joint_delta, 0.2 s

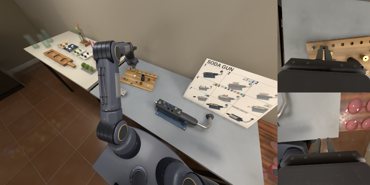R joints -11 -15 -33 108 -28 79 -17, 267 -419 182, 0 0 -100, -1 -100 0, 20. L joints 14 38 -16 68 0 50 -28, 593 450 57, 30 -1 -96, 0 -100 1, 6. Torso joints 496. Base. Head 33 54. Camera 34 39 619, 49 31 -81, 54 -84 0

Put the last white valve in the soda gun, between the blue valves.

L477467494496489539516494 B500500500
